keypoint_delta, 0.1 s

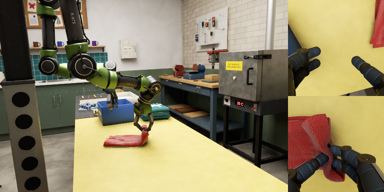R 1 358 1050, 15 99 5, 98 -14 -13, 1, tips 0 -20 143, 12 -2 145, -12 -3 144. L -197 275 1256, 10 99 3, -16 4 -99, 52, tips 0 35 146, 12 -34 147, -12 -34 147. Base. Camera 1227, -1 17 99, 100 4 0

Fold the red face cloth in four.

R477484501515497501506497502t500520492i500483490m500487492 L500500500501500504500500496t500500500i500500500m500500500 B500500500
